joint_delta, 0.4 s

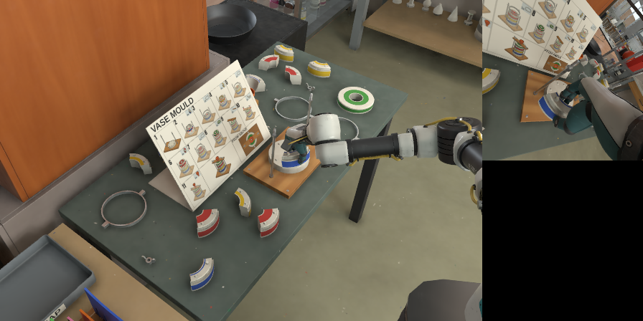R joints -15 65 94 26 -65 72, 365 -631 152, -6 -5 -100, 55 -83 0, 28, tips 15 25 124, 23 68 126, 6 68 126, -10 43 56, -22 42 51. Torso joints 444. Base. Camera 410 357 1148, 8 -69 -72, -99 -12 0

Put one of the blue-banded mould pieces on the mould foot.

R629409345401492521485t501519495i499490498m499492497r500500500l501499501 B500500500
